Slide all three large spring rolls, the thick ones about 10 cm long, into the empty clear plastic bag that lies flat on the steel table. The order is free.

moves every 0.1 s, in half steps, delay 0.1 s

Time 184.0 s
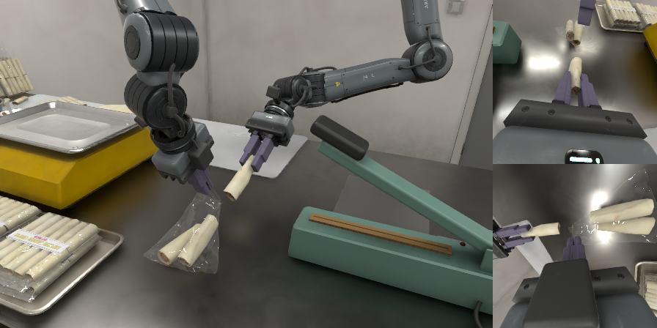C525 R478588399524588540453547425002e439483430 L498591428455558432417500556017e607544482

L500500502
hold
hold
L500500500
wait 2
L501492494486502509500
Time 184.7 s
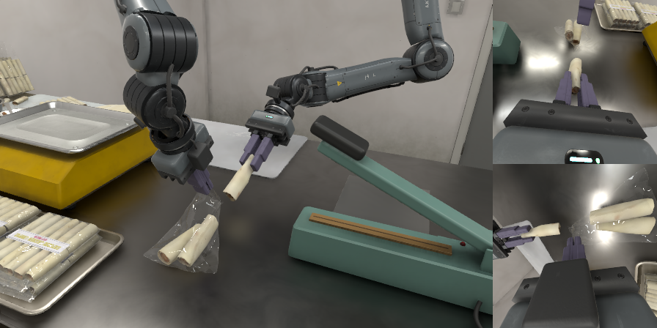C525 R478588399525588540453547425002e439483430 L498591428454558433417500556017e607544482

L502486490474504517500
L504484489472504519500
L502482490474504517500
L501488494483502511500
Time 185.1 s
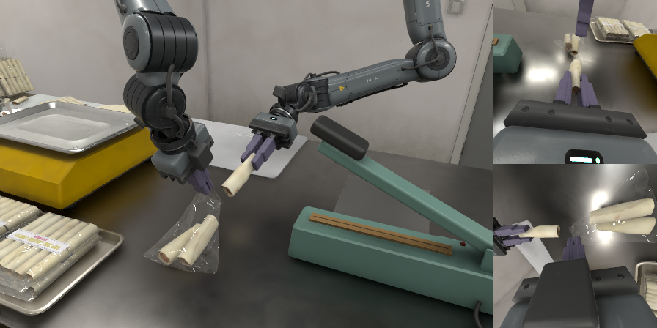C525 R478588399525588540453547425002e439483430 L499588426448542426419500558017e609544483

hold
hold
hold
L494500491
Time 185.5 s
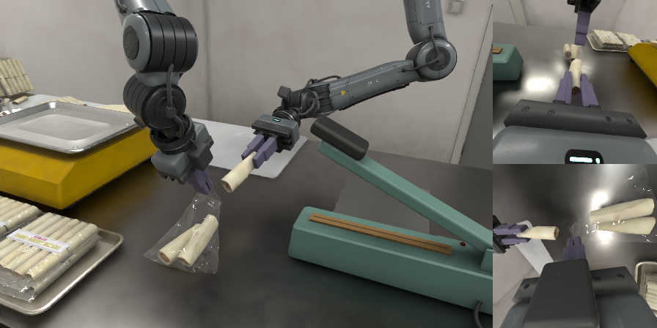C525 R478588399525588540453547425002e439483430 L499587426445534424419500559017e610544483

L488500481
L486500477
L486502479
L486504479500502502500
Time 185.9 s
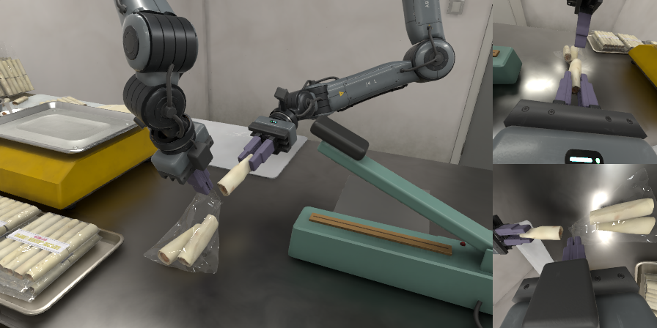C525 R478588399525588540453547425002e439483430 L497587422445534424419500559017e607544482

L486504479
L486506479498502500500
L486508481498502502500
L485508483500504502500
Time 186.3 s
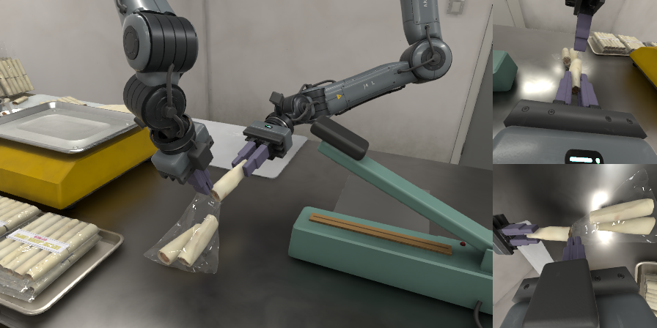C525 R478588399525588540453547425002e439483430 L493588418444534424420500560017e604544479

L487508483
L487508483498502500500
L485508485498504502500
L487508485
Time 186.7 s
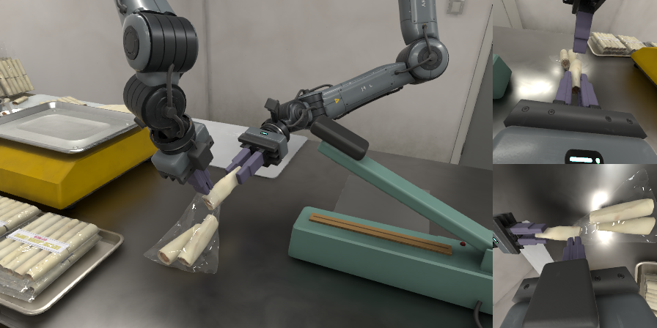C525 R478588399525588540453547425002e439483430 L490590414442533425421500561017e601544477

R500500500 L491508486500502502500
L493504493500502502500
hold
hold
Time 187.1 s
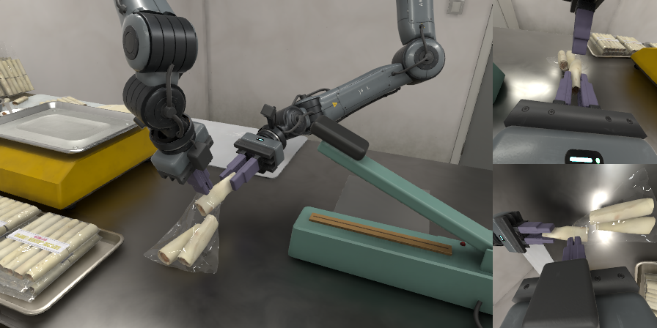C525 R478588399525588540453547425002e439483430 L488592411440531426422499563017e599543476

hold
L493502493498502500500
L489504485496502501500
L489504483495502503500
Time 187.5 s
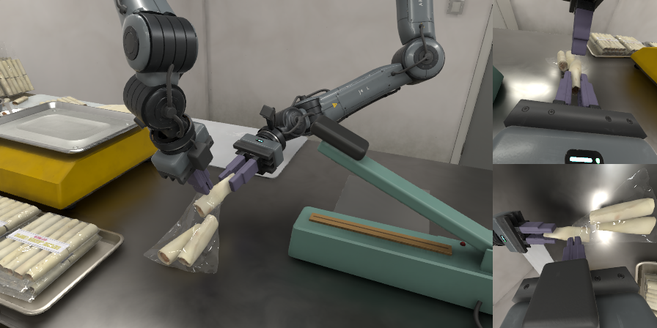C525 R478588399525588540453547425002e439483430 L487592410440531426423500564017e598543475

L489504485497502504500
L491504486497502504500
L491504486
L490502488498502502500
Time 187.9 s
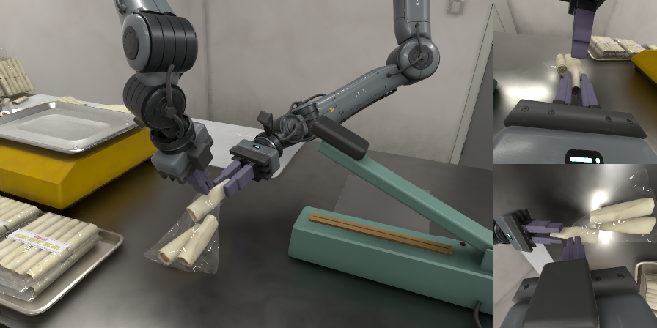C525 R478588399525588540453547425002e439483430 L485593407438527427424500565017e595543474

L490502488498502502500
L491502486498502502500
L490500488497502504500
hold
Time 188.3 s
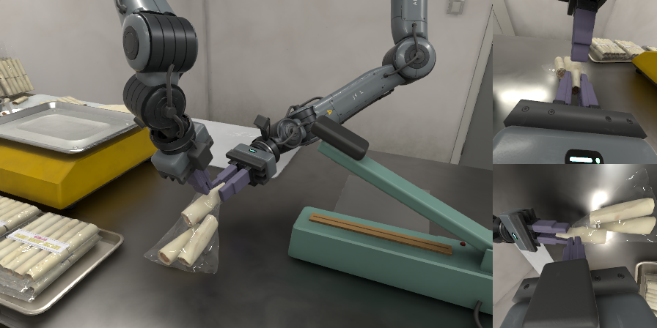C525 R478588399525588540453547425002e439483430 L482594404436525427425500566017e592543473

L498500500
hold
hold
L497500495
L496500491500500498500
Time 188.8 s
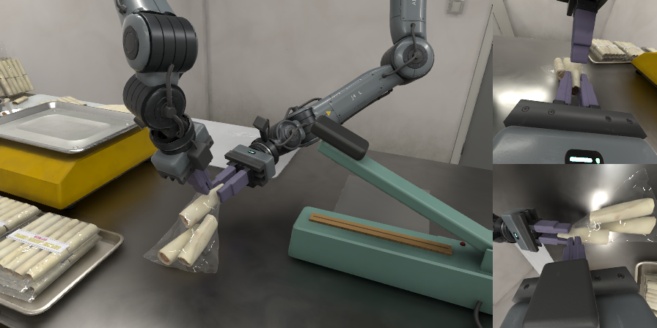C525 R478588399525588540453547425002e439483430 L482594403436525427425500566017e591543473

L494500489
L494500489
L492502490
L492502490
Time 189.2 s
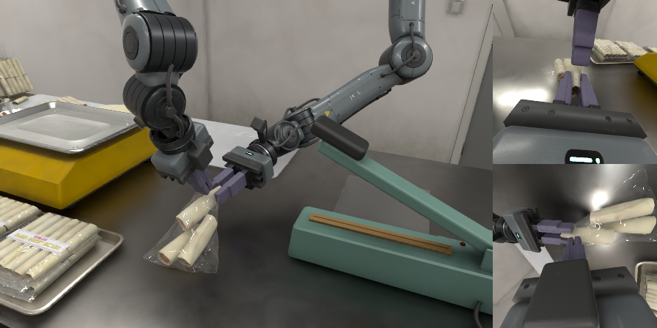C525 R478588399525588540453547425002e439483430 L481594401436525427425500566017e589542472

L494500489502500498500
L496500489
L496500491
hold
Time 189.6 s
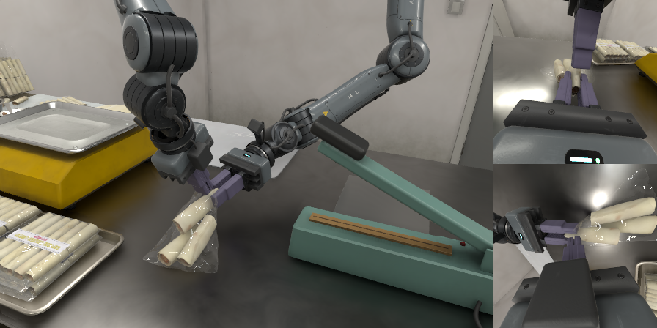C525 R478588400525588540453547425002e439483430 L479594399436527428425500566017e587542471

hold
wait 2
L500498500500500500519
hold
L500500500
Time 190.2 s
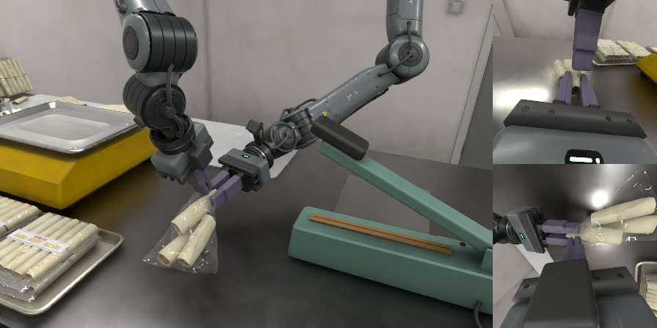C525 R478588399525588540453547425002e439483430 L479594398437527427425500566017e587542470

hold
hold
hold
hold
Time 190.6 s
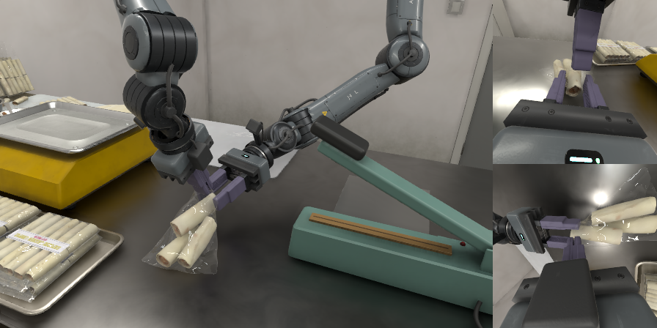C525 R478588399525588540453547425002e439483430 L479594399437527427425500566036e587542470

hold
hold
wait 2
L507498506
L512498513
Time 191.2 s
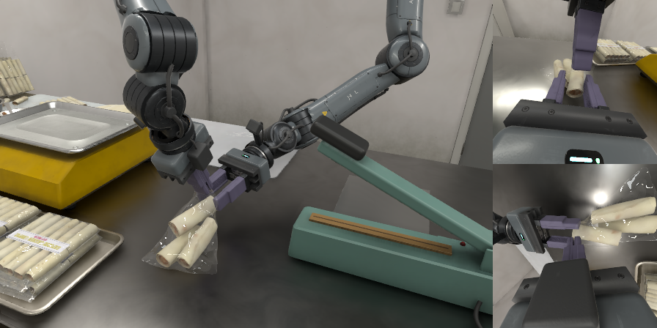C525 R478588399525588540453547425002e439483430 L479594399437527427425500566036e587542470

L515498515
L513498517
L514496519
L518496522
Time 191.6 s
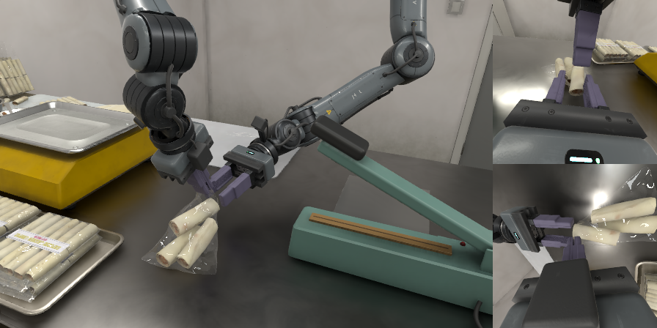C525 R478588399525588540453547425002e439483430 L482593402437527427425500566036e591542472

L520494524502498498500
L521492525
L525490529502498498500
L528490532503496496500
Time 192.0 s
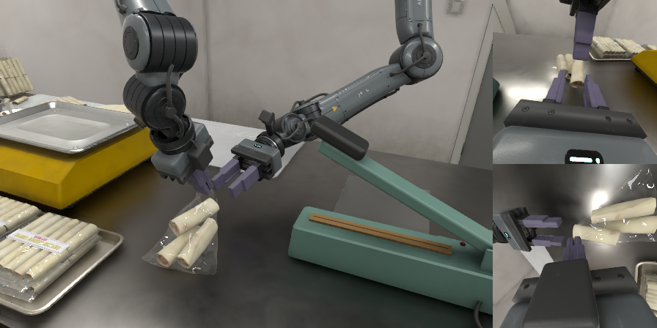C525 R478588399525588540453547425002e439483430 L486592407438528427424500565036e597543474

L530488535503496496500
L526488532502498498500
L517492518
hold
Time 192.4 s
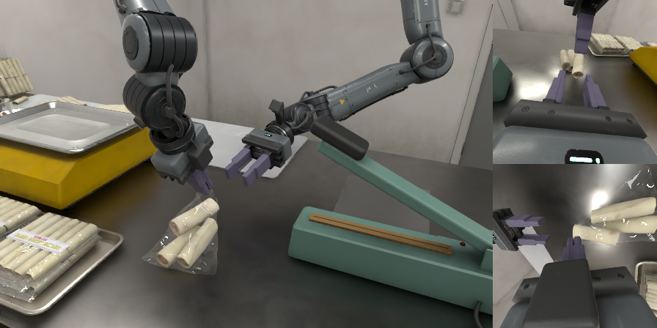C525 R478588399525588540453547425002e439483430 L493590414440531426423500563036e605543477

hold
hold
hold
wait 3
R506500509500498500500 L505498507500498500540
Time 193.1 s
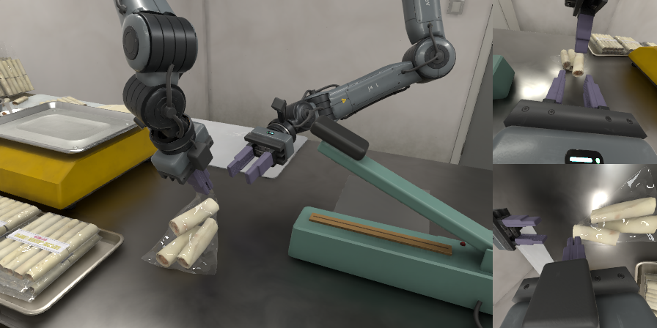C525 R478588399525588540453547425002e439483430 L493589415440531426423500563036e605543477

R515502517 L508498512500496500540
R518504522500498500500 L511498515500496500540
R516502520500498500500 L510496512500496500540
R513498517500498500500 L510496510500496500540
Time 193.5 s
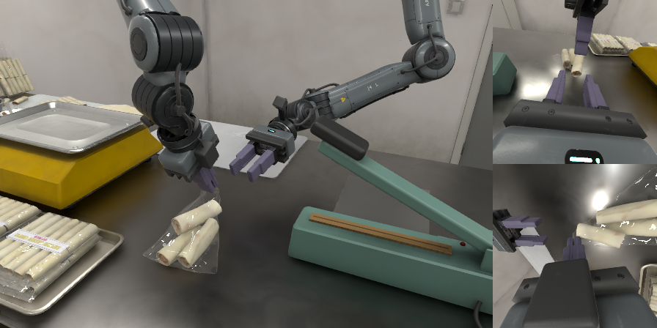C525 R480589403524588540454547425002e437483430 L495589417441531425421500562036e606543479

R511494515500496500500 L508496510500496500530
R510486510 L506494509500496500500
R507480504498498502500e495480497 L503492507498496500500
R503472496498496502500 L502492502498496502500
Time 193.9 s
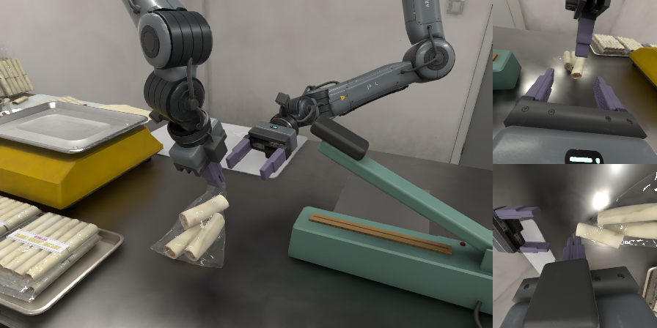C525 R483587406523589540455546423002e435483431 L497588419444531423419500559076e607544481

R498464489496496501500 L500490498497496504500
R495460485495496503500 L500488498498496502500
R492458480495496505500 L498488498496496501500
R491460474493496505500 L498490498496496501500
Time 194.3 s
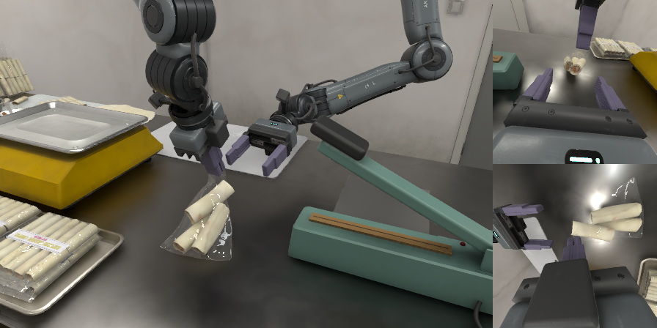C525 R483580404520590538457543421002e434477430 L497585420446529421418500557080e606544482

R487462473491498504500 L498490498498496502500
R486460471491498504500 L497488495497496504500
R484460466491498504500 L493486493497496504500
R483462464489498504500 L491484486498496502500
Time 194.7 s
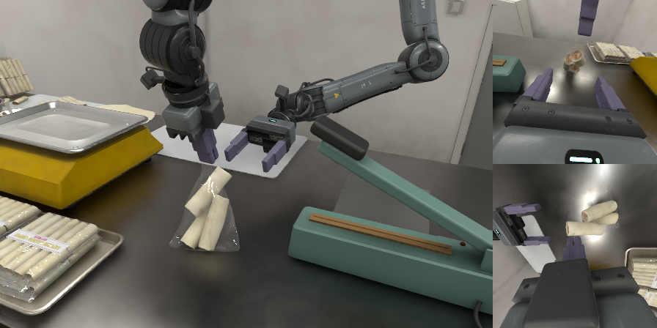C525 R480571398516593532457536417002e433470430 L496583419448526419416500554080e604545483

R483464464489498504500 L488484481498496502500
R482466466491498506500 L484482476496496501500
R483468464491498506500 L483480474
R483472464491498504500 L481478472498498502500
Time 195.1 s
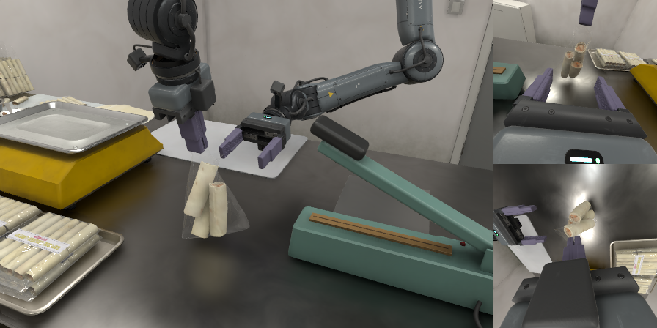C525 R476563390512596525457528414002e433465430 L494579415450523417414500552080e600545482

R483474464491498504500 L478478469498496502500e476494479
R482474466491500504500 L478478469498496502500
R483474464489500504500 L480478469498498502500
R483476464491500504500 L480480469498498502500
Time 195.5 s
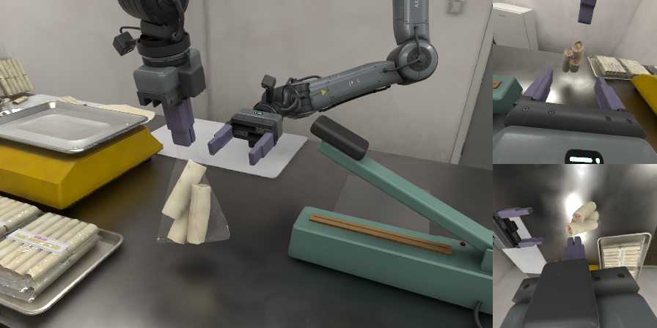C525 R472557382509598519457521412002e434461429 L489574408451521415413500550080e595544478

R484478466491500504500 L480478469498496502500
R490486480e506486499 L480478469496496501500
Re502490500 L479478471
L489488483500498502500
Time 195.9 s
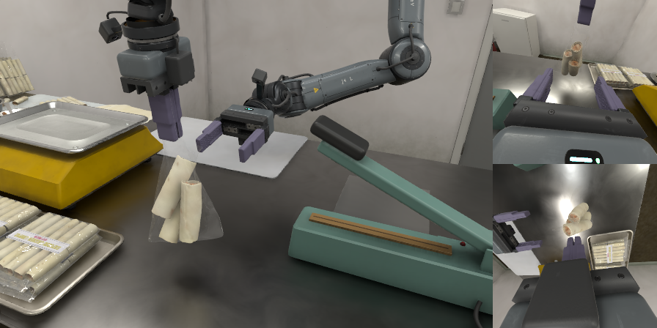C525 R469553376506599513457514411002e435458429 L484570401453518414412500548080e589543474

R500498500 L497496495
L500502500500500500500
hold
hold
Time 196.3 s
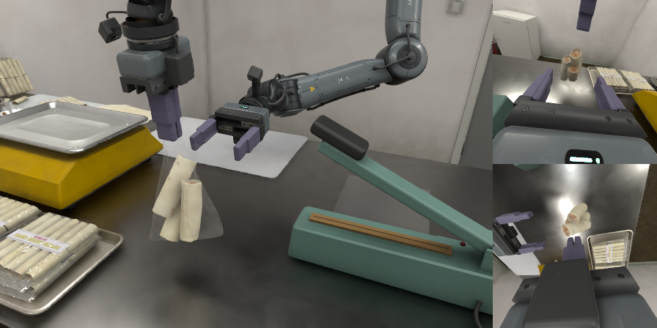C525 R469553376506599513457514411002e435457429 L483568399454518413412500547080e587543473

hold
hold
hold
hold
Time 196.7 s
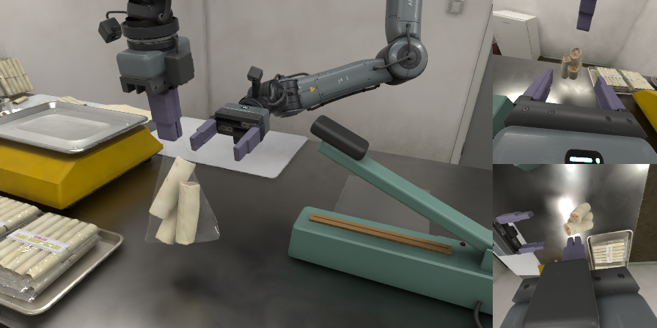C525 R469553376506599513457514411002e435457429 L483568399454518413412500547080e587543473

hold
hold
hold
L502498488
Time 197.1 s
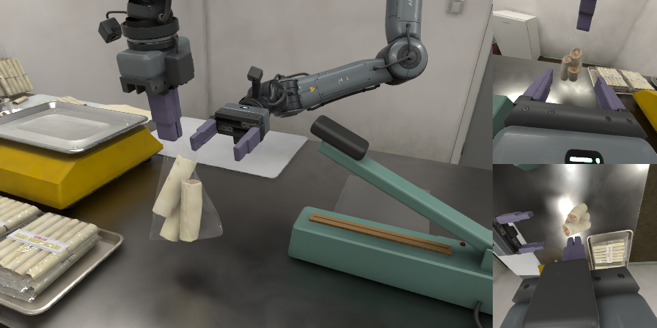C525 R469553376506599513457514411002e435457429 L483568399454518413412500547080e587543473

L503498474498500502500
L500498467
L498496471
L495498473498500500500
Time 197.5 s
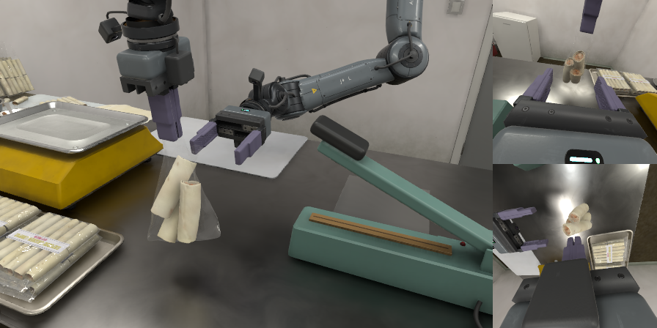C525 R469553376506599513457514411002e435457429 L483568395454517413412500547080e587542472

L495500474
L493498474498500502500
L491498474
L491498476
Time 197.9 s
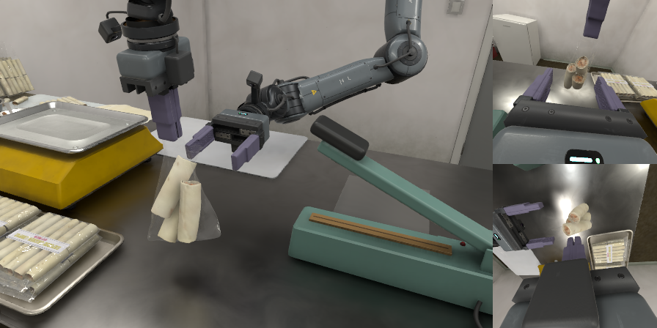C525 R469553376506599513457514411002e435457429 L482568389454515413412500547080e585541469

L490498480
L492500488
hold
hold
